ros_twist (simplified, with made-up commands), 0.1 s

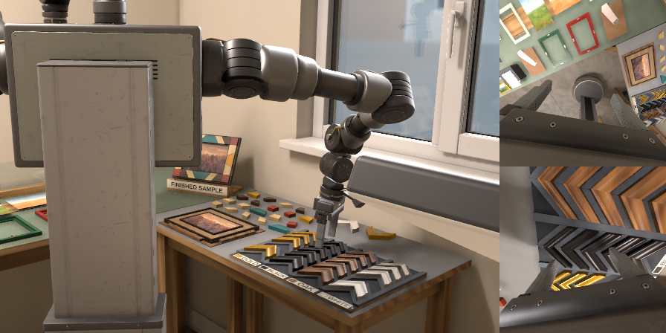R 373 -522 45, 4 9 -100, -86 51 1, 95. L 587 235 498, 0 0 -100, 0 -100 0, 110. Base. Camera -1146 -184 619, 97 -8 -23, -8 -100 2

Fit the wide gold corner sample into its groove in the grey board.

right_twist: {linear: {x: 0.136, y: -0.179, z: 0.004}, angular: {x: 0.16, y: -0.25, z: -1.68}}
right_gripper: {position: 0.095}
left_twist: {linear: {x: 0.000, y: 0.000, z: 0.000}, angular: {x: 0.00, y: 0.00, z: 0.00}}
left_gripper: {position: 0.110}
cmd_vel: {linear: {x: 0.000, y: 0.000}, angular: {z: 0.00}}
